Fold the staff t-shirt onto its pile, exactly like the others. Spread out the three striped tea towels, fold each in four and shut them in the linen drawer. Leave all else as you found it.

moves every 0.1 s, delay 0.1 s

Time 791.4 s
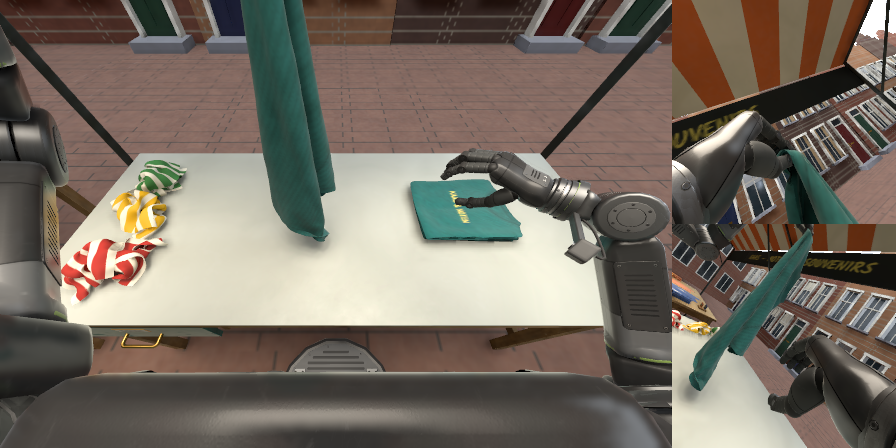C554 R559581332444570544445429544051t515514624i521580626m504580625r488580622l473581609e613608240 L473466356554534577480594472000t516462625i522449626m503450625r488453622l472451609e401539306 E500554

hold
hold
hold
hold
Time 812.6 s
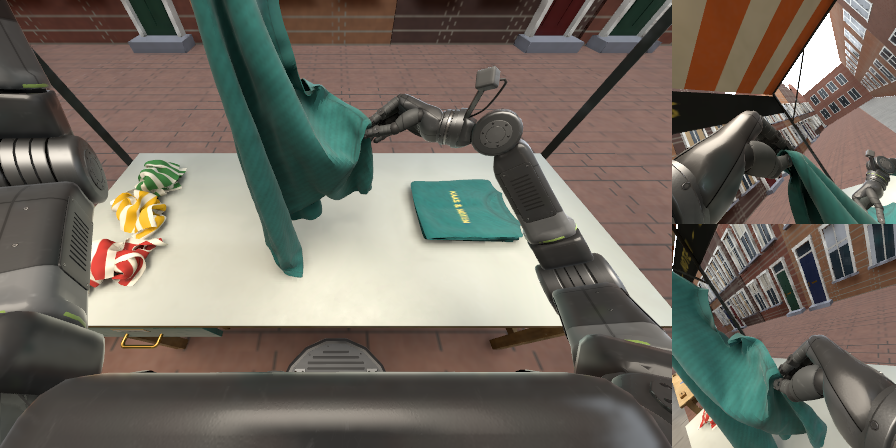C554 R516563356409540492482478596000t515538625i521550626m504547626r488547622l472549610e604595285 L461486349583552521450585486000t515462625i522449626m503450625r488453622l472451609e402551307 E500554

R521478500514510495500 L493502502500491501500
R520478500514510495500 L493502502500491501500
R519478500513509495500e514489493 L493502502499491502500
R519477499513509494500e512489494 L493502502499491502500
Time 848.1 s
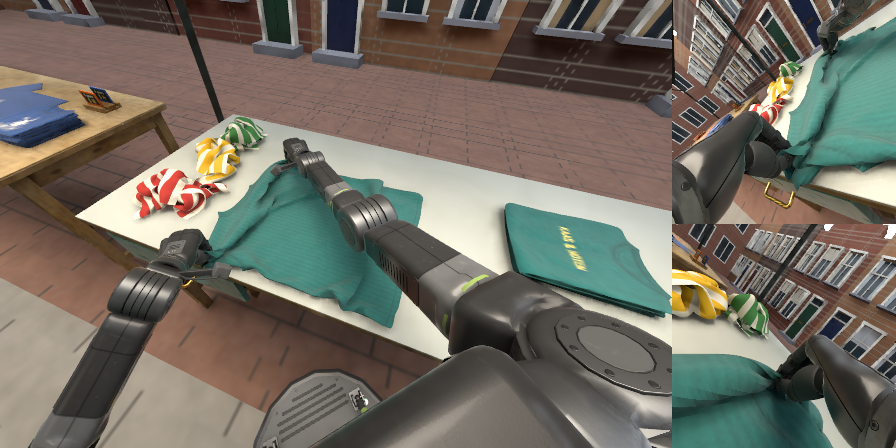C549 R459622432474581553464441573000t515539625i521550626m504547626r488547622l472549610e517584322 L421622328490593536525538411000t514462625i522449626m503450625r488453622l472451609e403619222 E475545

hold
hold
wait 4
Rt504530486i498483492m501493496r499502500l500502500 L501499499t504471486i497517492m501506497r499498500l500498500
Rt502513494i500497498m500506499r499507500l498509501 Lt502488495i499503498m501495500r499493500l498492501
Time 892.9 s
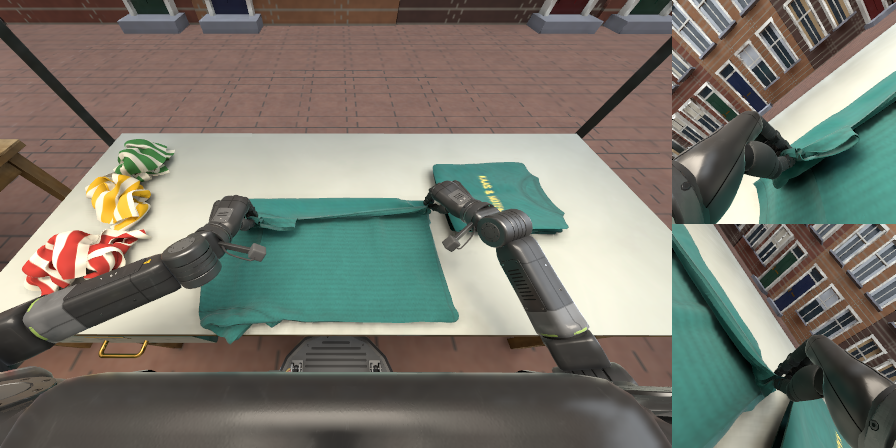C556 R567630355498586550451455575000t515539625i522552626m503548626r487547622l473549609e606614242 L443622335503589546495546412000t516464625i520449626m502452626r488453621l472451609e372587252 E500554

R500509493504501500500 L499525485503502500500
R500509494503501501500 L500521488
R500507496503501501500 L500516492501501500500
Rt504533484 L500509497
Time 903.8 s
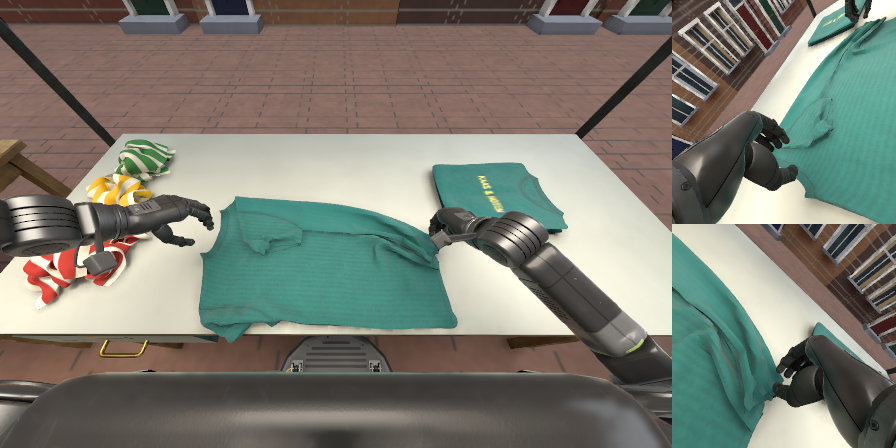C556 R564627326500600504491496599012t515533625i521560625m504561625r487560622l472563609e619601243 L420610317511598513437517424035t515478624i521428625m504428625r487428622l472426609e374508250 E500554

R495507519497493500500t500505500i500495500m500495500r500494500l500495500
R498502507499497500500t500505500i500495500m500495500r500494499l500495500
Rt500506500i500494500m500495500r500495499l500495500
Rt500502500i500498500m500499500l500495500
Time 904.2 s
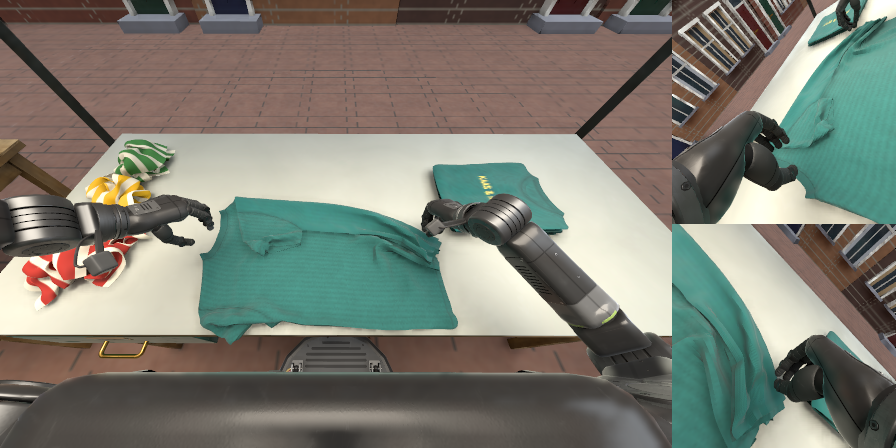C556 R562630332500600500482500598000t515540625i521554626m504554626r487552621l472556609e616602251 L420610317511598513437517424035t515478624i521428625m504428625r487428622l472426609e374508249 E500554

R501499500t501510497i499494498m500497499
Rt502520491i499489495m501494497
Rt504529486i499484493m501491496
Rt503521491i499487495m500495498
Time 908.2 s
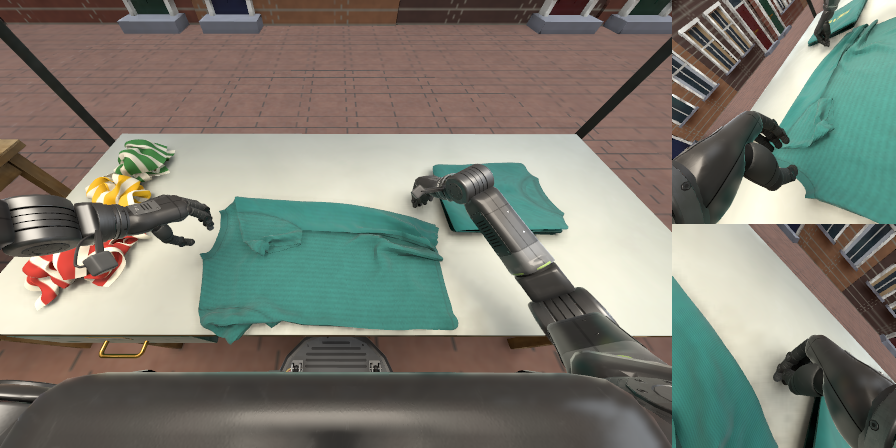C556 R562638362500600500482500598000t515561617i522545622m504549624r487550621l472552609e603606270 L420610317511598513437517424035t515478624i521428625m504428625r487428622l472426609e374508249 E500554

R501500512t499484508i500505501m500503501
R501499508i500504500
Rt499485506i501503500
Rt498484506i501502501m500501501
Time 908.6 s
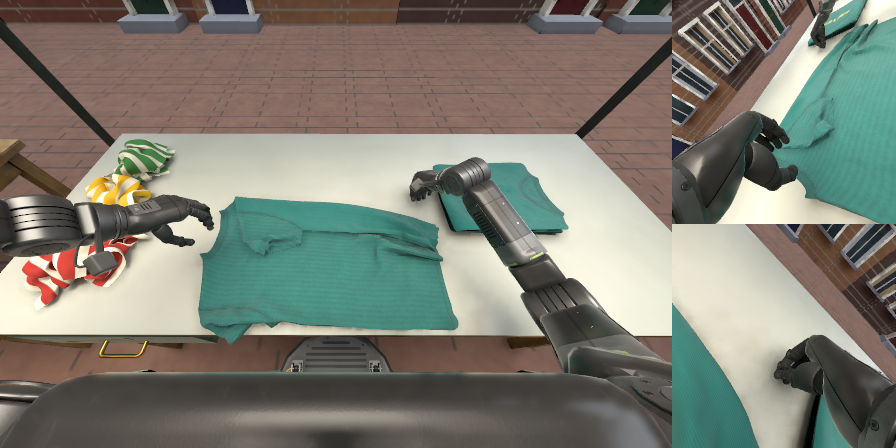C556 R563638367500600500482500598000t514560620i523549622m503551624r487551621l472553609e601606274 L420610317511598513437517424035t515478624i521428625m504428625r487428622l472426609e374508249 E500554

Ri502501501
Rt497484505
Rt497483505i501502501
Rt496484505m499502500
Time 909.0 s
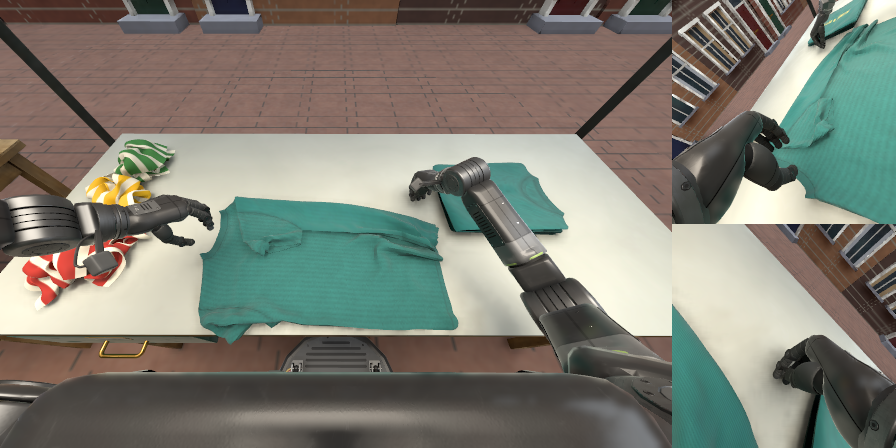C556 R562638367500600500482500598000t515559620i524548622m503550625r487551621l472553609e601606274 L420610317511598513437517424035t515478624i521428625m504428625r487428622l472426609e374508249 E500554

R501499499i501503502
Rt496488504i501501501m500501500
Rt496485504i502502501m500502501
Rt496485504i501503501
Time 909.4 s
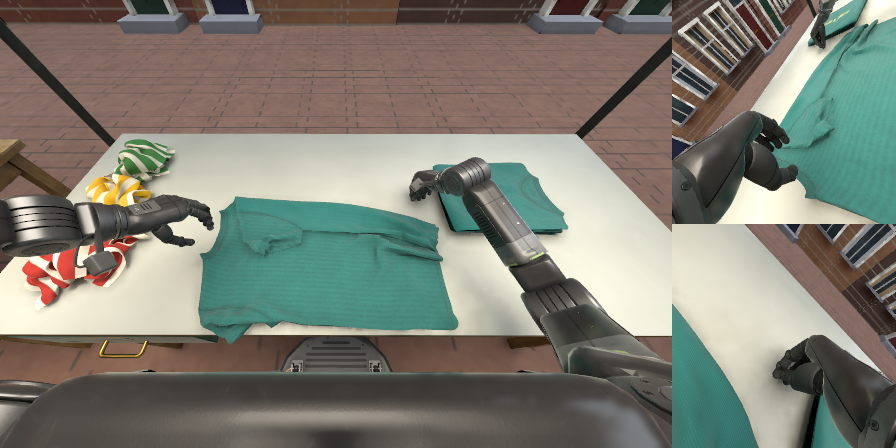C556 R563638367500600500482500598000t514557620i525549623m503549624r487551621l472553609e601606274 L420610317511598513437517424035t515478624i521428625m504428625r487428622l472426609e374508249 E500554

Rt496489504i501501501m500502501
hold
R501498499t495489504i501500500m499503501
R502492495t495482504i502506501m499508501r500506501l499506501
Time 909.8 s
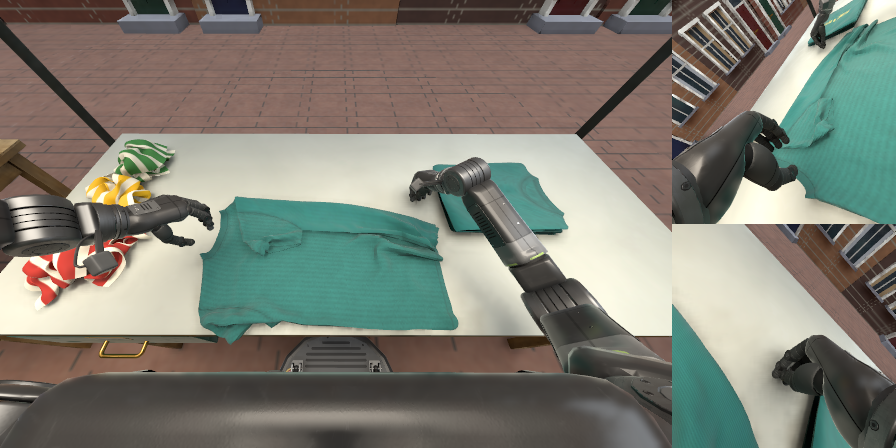C556 R563638367500600500482500598000t515556621i526549624m503549624r487551621l472553609e601606274 L420610317511599513437517424035t515478624i521428625m504428625r487428622l472426609e374508249 E500554

R504486491t495471505i502518503m498519503r500514501l499514501
R505481485t495468504i502524501m499524502r500519501l500521500
R506479481t498472501i500518500m500516500r500519500l501518499
R505483478t501485499i499512499m502511499r500512499
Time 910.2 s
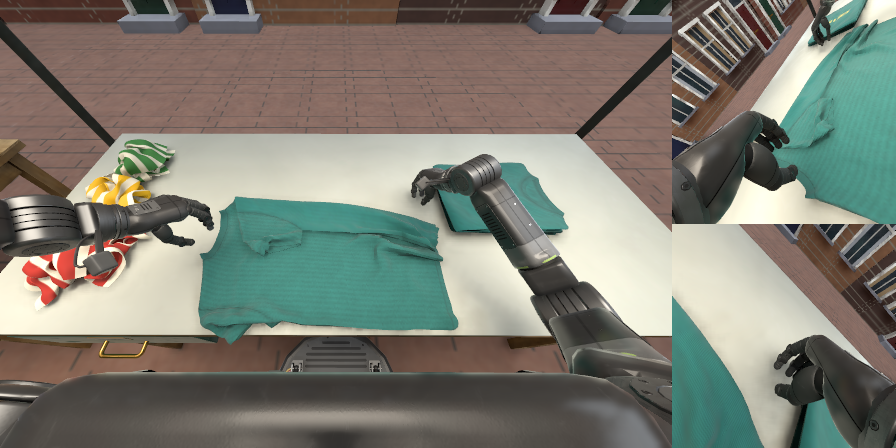C556 R564631361500600501482499598031t510525625i528571625m502570626r487570623l472573610e605604271 L420610317511598513437517424035t515478624i521428625m504428625r487428622l472426609e374508249 E500554

R505489477t502492500i498505500l501505500
R504496476t502498500i498502500
R504499474i497500500
R503501472t502500500i497500500
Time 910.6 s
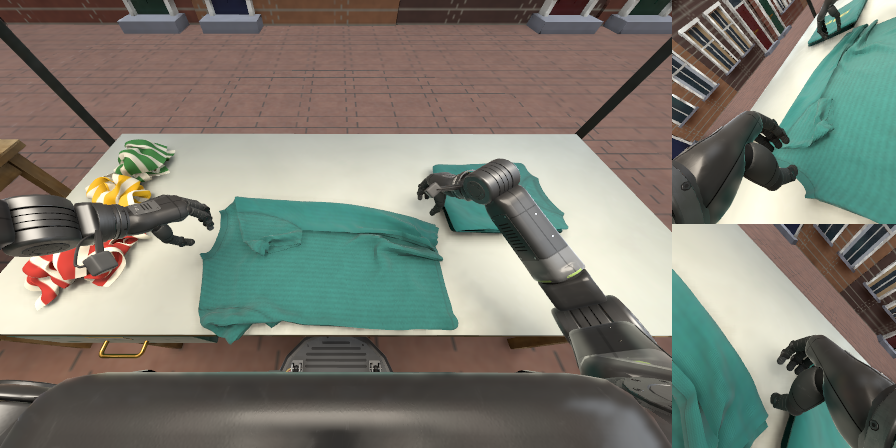C556 R566629351500600501482499598043t512518625i525576625m504576625r487576621l473578609e611603263 L420610317511598513437517424035t515478624i521428625m504428625r487428622l472426609e374508249 E500554

R503502471i497500500
R502502476t501500500m500499500
R501502482
R501501491t501501500
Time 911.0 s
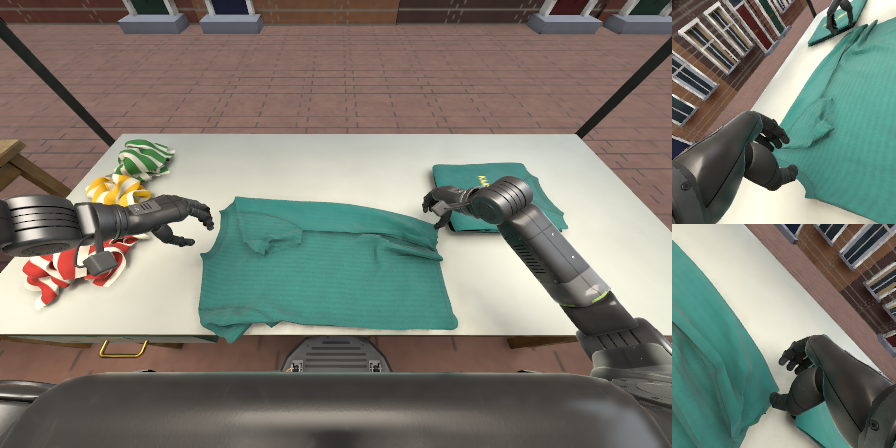C556 R567629342500600501482499598043t514518625i522576625m504576625r487576621l473578609e615602256 L420610317511598513437517424035t515478624i521428625m504428625r487428622l472426609e374508249 E500554

R500501497i499499500
hold
hold
hold
R500508503500498500500
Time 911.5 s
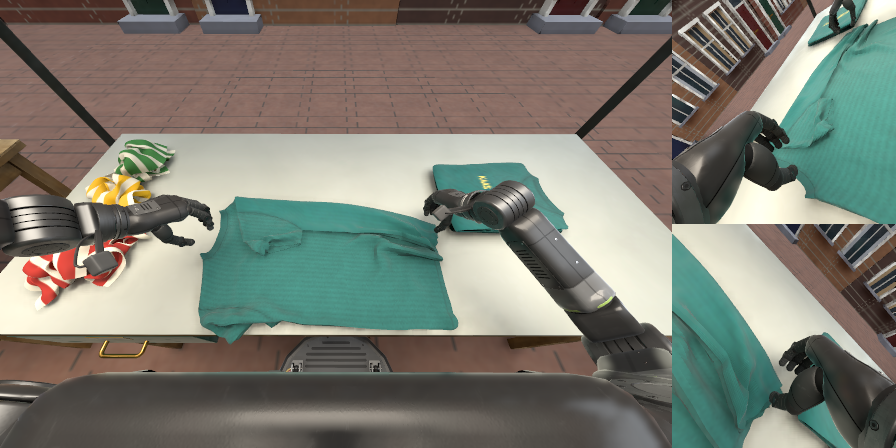C556 R567630340500600500482500598042t514518625i521575625m504575625r487576621l473578609e616602254 L420610317511598513437517424035t515478624i521428625m504428625r487428622l472426609e374508249 E500554

R499517506500495500500
R498522507500494500500
R498520507500494500500
R499512504
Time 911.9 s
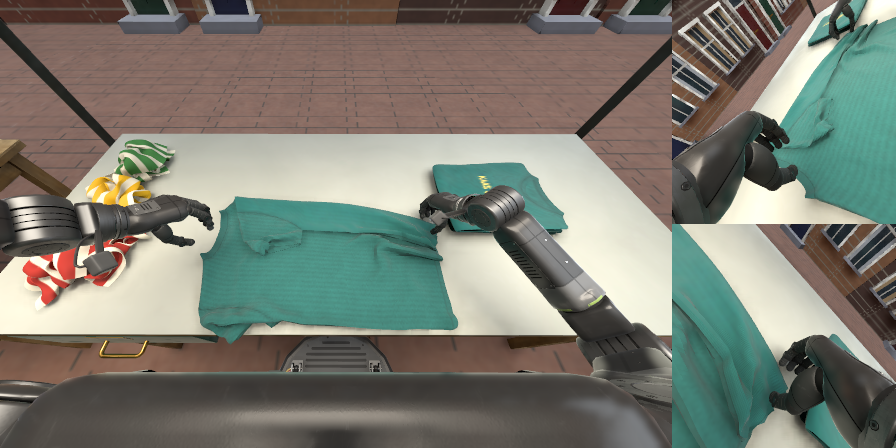C556 R566637343500600500476500597042t514518625i521575625m504575625r487576621l473578609e615603254 L420610317511598513437517424035t515478624i521428625m504428625r487428622l472426609e374508249 E500554

R500504502
Rt501502499
hold
hold
Rt501505500i500496500m500495500r500495500l500497500
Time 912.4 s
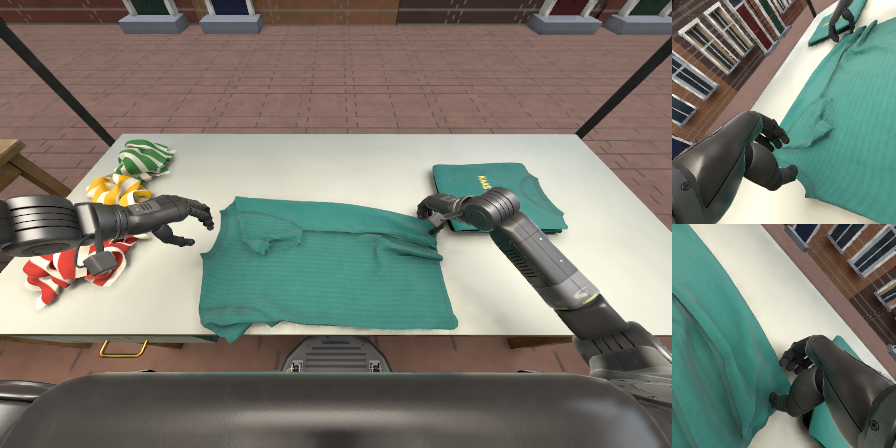C556 R566638344500600500474500596043t515517624i521575625m504575625r487576621l473578609e614603255 L420610317511598513437517424035t515478624i521428625m504428625r487428622l472426609e374508249 E500554

hold
Ri500496500m500495500r500495500l500497500
Rt500504500i500496500m500495500r500495500l500496500
Rt500504500i500496500m500495500r500495500
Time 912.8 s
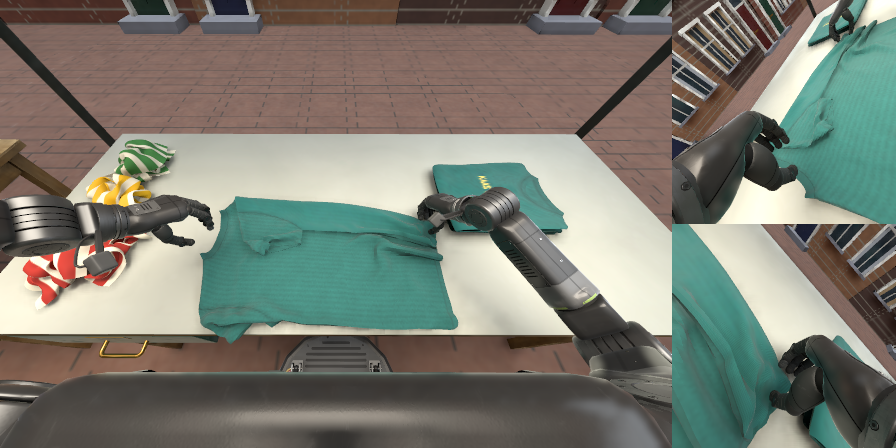C556 R566638344500600500474500596035t515520624i521570625m504569625r487570621l473574609e614603255 L420610317511598513437517424035t515478624i521428625m504428625r487428622l472426609e374508249 E500554

Rt500504500i500496500m500495500r500495500l500496500
Rt500505500i500496500m500495500r500495500l499496500
Ri500496500m500495500r500495500l499496500
Rt501505500i500496500m500495500r500495500l500495500
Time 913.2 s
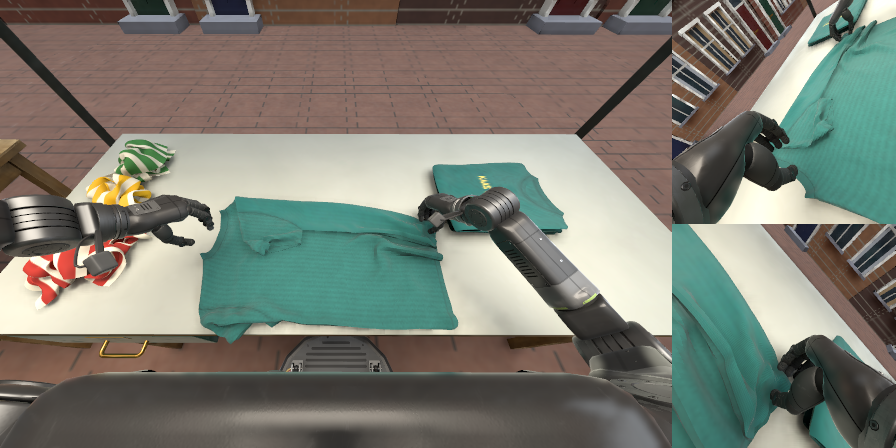C556 R566638344500600500474500596028t514522624i521566625m504563625r487564622l472570609e614603255 L420610317511598513437517424035t515478624i521428625m504428625r487428622l472426609e374508249 E500554

Rt501505500i500496500m500495500r500495500l500494500
Rt501506500i500496500m500495500r500495500l500494500
Rt500506500i500496500m500495500r500495500l500494500
Rt500506500i500496500m500495500r500495500l500494500
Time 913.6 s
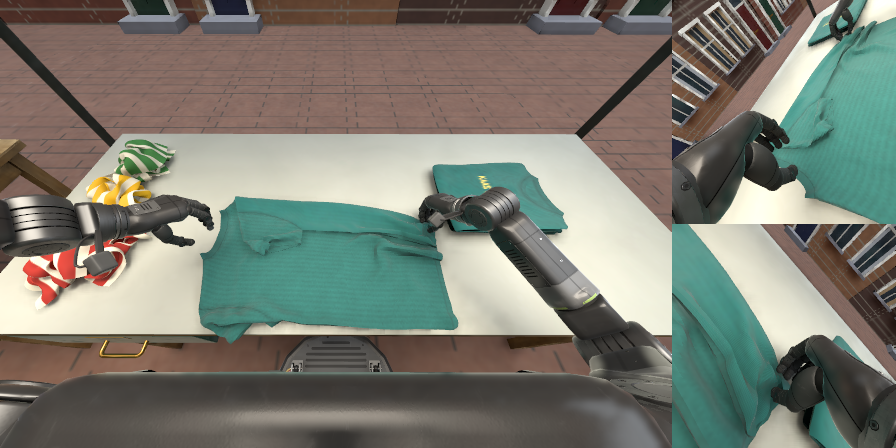C556 R566638344500600500474500596017t515526625i521560625m504556625r487557622l472562610e614603255 L420610317511598513437517424035t515478624i521428625m504428625r487428622l472426609e374508250 E500554

Rt500507500i500496500m500495500r500495500l500494500
Rt500507500i500495500m500494500r500495500l500494500
Rt501507500i500495500m500494500r500495500l500494500
Rt501508500i500495500m500495500r500495500l500494500
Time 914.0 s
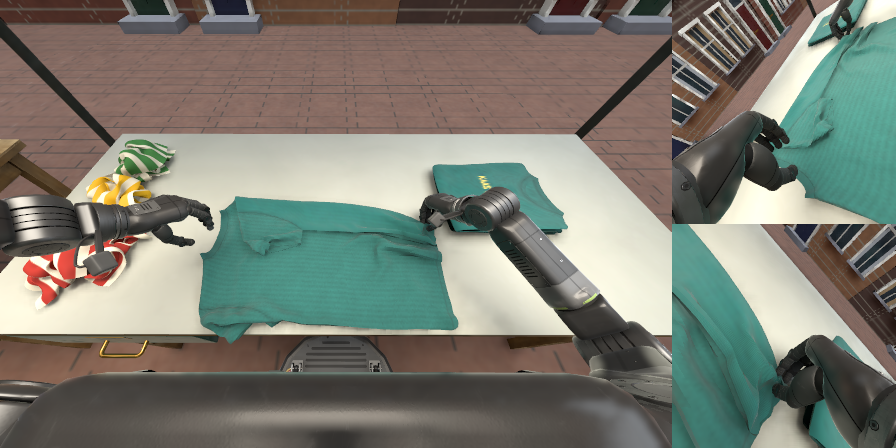C556 R566638344500600500474500596008t514531625i521556626m503551626r487551622l472555610e614603255 L420610317511598513437517424035t515478624i521428625m504428625r487428622l472426609e374508250 E500554

Rt501508499i500494499l500495500
Rt500509499i500494499
Rt500503499i500495499
Rt500504499m501498499
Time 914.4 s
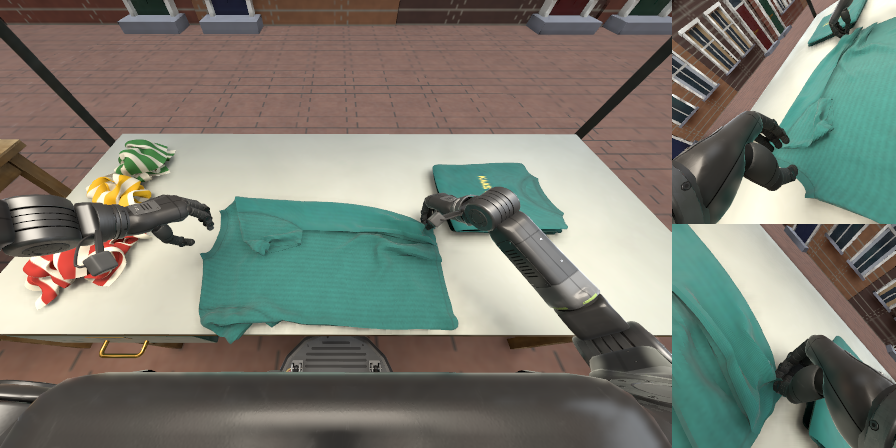C556 R566638344500600501474500596000t515535626i522550625m503548626r487547622l472549610e614603255 L420610317511598513437517424035t515478624i521428625m504428625r487428622l472426609e374508250 E500554

Rt501516495i499494498m501495497
Rt503528489i498489495m501492495
Rt504535483i498485492m501490494
Rt504534484
hold
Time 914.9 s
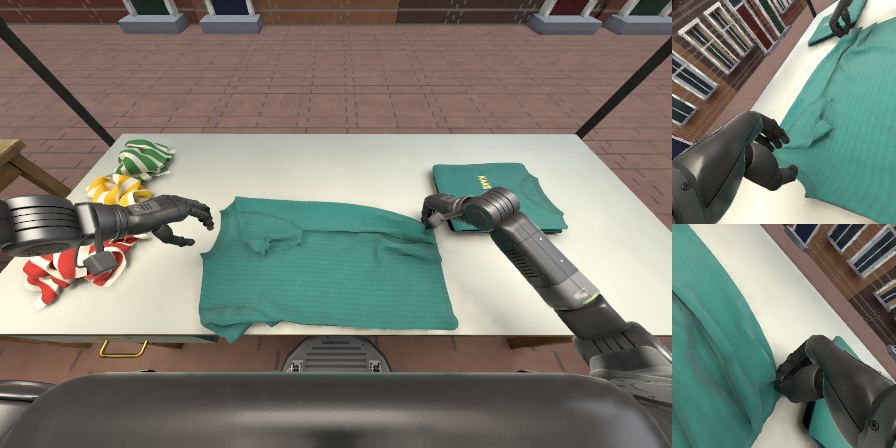C556 R566638344500600501474500596000t514538625i520550625m503547625r487547622l472549610e614603255 L420610317511598513437517424035t515478624i521428625m504428625r487428622l472426609e374508250 E500554

hold
R501499505500502500500
R501496510500505500500
R501495515500507500500
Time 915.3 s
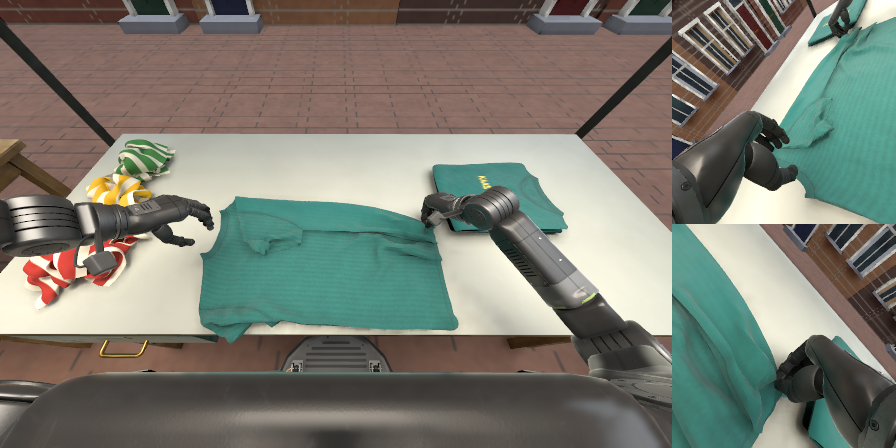C556 R566638345500600501475500597000t514539624i520551625m502547625r487547622l472549610e614604256 L420610317511598513437517424035t515478624i521428625m504428625r487428622l472426609e374508250 E500554

R500495518500508500500
R500497519500507500500
R500499520500506500500
R500499520500505500500
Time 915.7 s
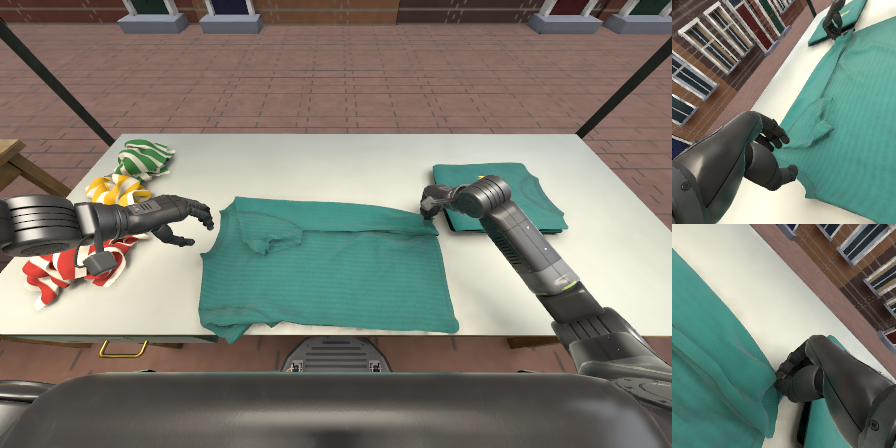C556 R566636352500600500485500599000t514539624i520551625m502547626r487547622l472549610e609606261 L420610317511598513437517424035t515478624i521428625m504428625r487428622l472426609e374508249 E500554

R499500520500505500500
R499500520500505500500
R499500521500505500500
R499500521501505500500
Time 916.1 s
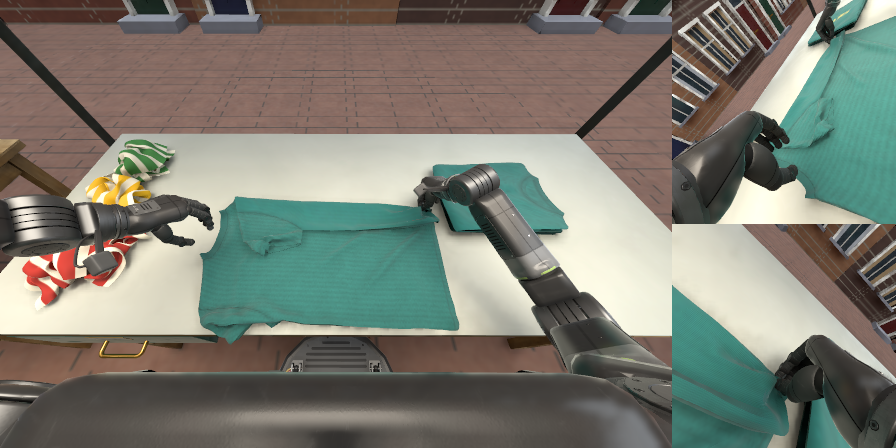C556 R565637360500600500493500600000t514539624i520551625m502547626r487547622l472549610e604607268 L420610317511598513437517424035t515478624i521428625m504428625r487428622l472426609e374508249 E500554

R499501520501505500500
R500502517500504500500
R500501513
R500500506500501500500
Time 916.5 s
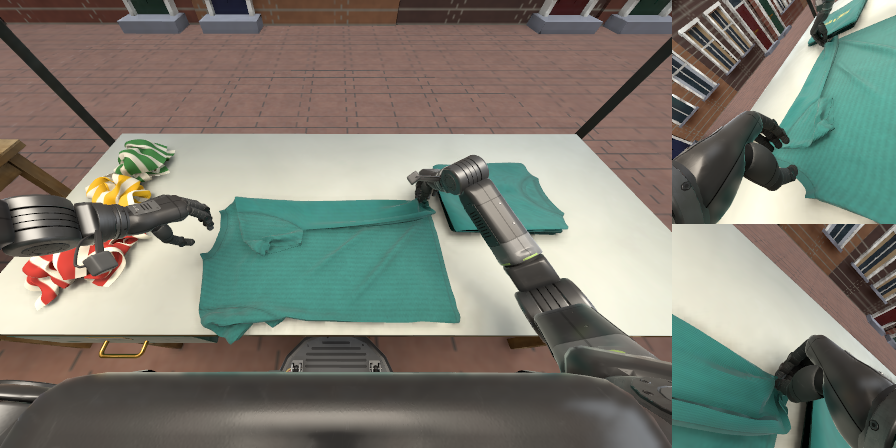C556 R565637368500600499499501600000t514539624i520551625m502547626r487547622l472549610e599607274 L420610317511598513437517424035t515478624i521428625m504428625r487428622l472426609e374508249 E500554

R500500502
hold
hold
hold
R501500499t505531485m502491495
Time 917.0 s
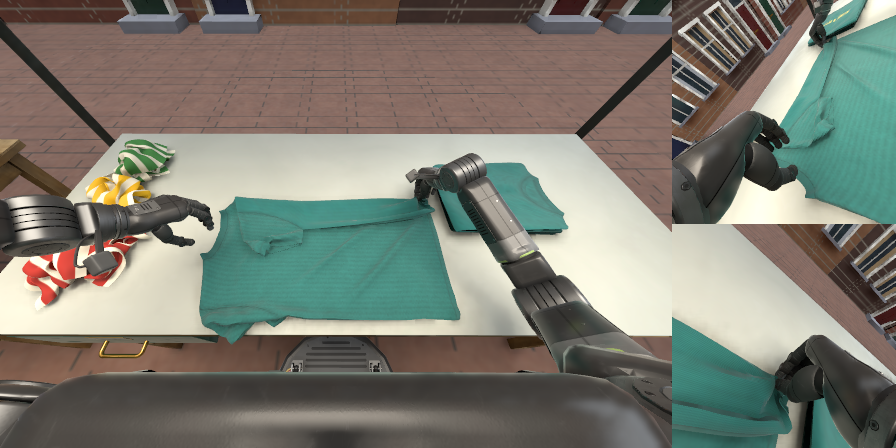C556 R565637369500600500499500600000t514539624i520551625m502547626r487547622l472549610e598607276 L420610317511598513437517424035t515478624i521428625m504428625r487428622l472426609e374508249 E500554

R501501498t503520491i500493497m501500498r500507501l499506501
Rt501496498i501511500m501515500r498520502l498516501
Rt501480500i501520501m500523500r500526500l498526500
Rt501474501i501525500m501522500r500518499l501520499
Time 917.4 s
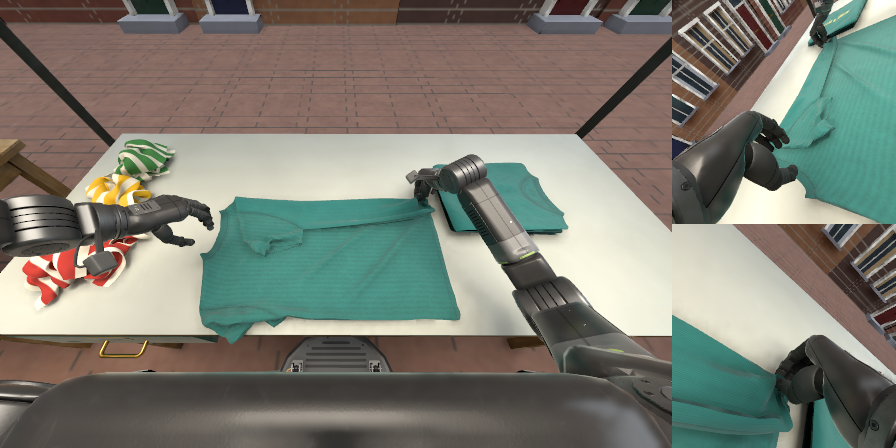C556 R565638369500600500499500600011t515535623i520561625m503561625r486565623l470565611e598607275 L420610317511598513437517424035t515478624i521428625m504428625r487428622l472426609e374508249 E500554

Rt500480501i501517500m502513500r502508498l501511499
Ri500507499m502509500r501506499l502506499
Rt500496500m501505500
Rt500499500m500503500
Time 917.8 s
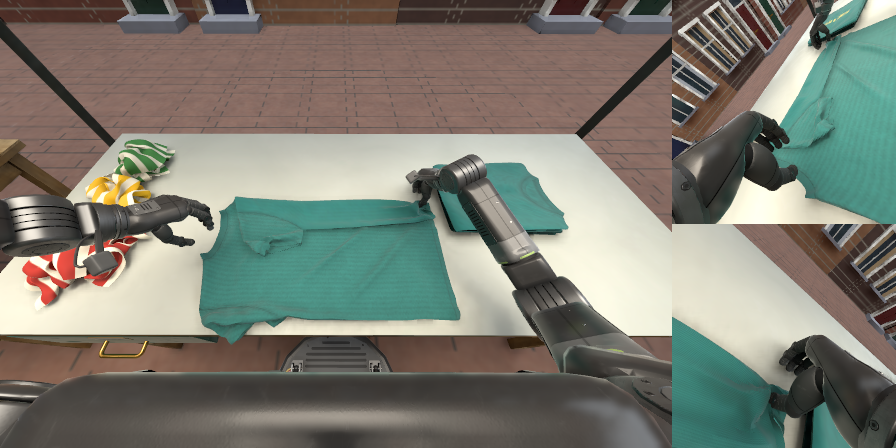C556 R565638369500600500499500600046t515516624i521577625m504576625r488576621l472578609e598607275 L420610317511598513437517424035t515478624i521428625m504428625r487428622l472426609e374508249 E500554

Rt500501500
hold
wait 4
R500489499
R501477499
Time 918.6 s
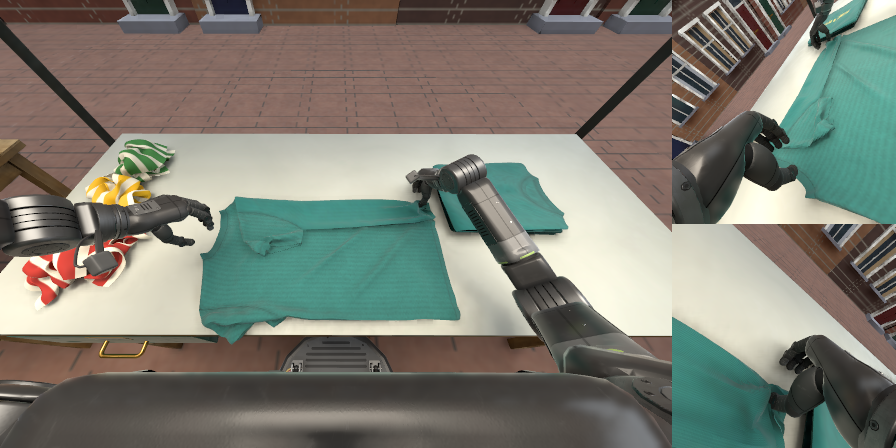C556 R565638369500600500499500600046t515516624i521577625m504577625r488577621l473579609e598607275 L420610317511599513437517424035t515478624i521428625m504428625r487428622l472426609e374508249 E500554

R501467498
R501466495
R502469491502498500500
R504476485503495500500
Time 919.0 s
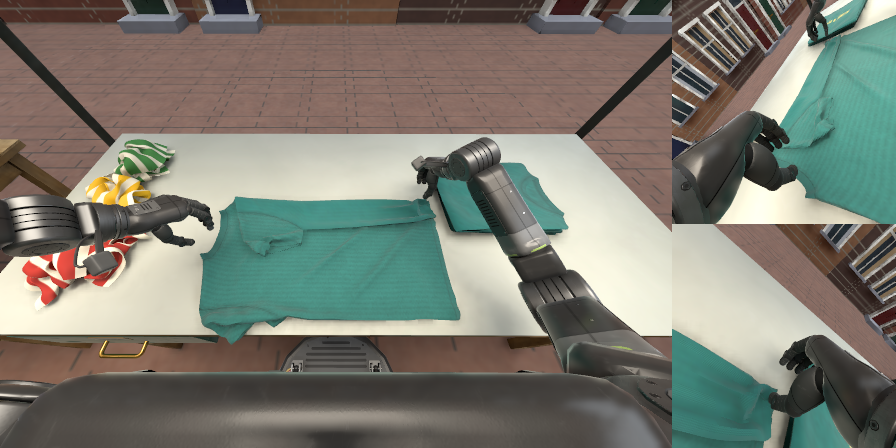C556 R565625367500600500499500600046t515516624i521577625m504577625r488577621l473579609e600604277 L420610317511598513437517424035t515478624i521428625m504428625r487428622l472426609e374508249 E500554

R505483475504491500500
R506487468505489501500
R506491468504491501500
R505495473503493501500
